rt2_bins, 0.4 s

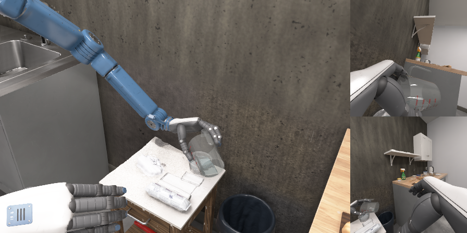R 690 48 442, -6 74 -67, 84 39 36, 136, tips 21 -15 175, 30 148 177, 6 149 178, -18 150 173, -40 147 146. L 646 671 163, 80 -44 -41, -60 -62 -50, 108, tips 21 -1 177, 29 -129 178, 6 -131 178, -18 -126 173, -38 -127 155. Camera 1111 -244 962, -47 70 -53, 83 56 1

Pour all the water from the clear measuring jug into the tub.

0 128 128 128 128 128 128 0 128 128 128 128 128 128 128 128 128 128 128 128 128 128 128 122 134 130 109 111 128 81 128 128 128 128 128 128 128 128 128 128 128 128 128 128 128
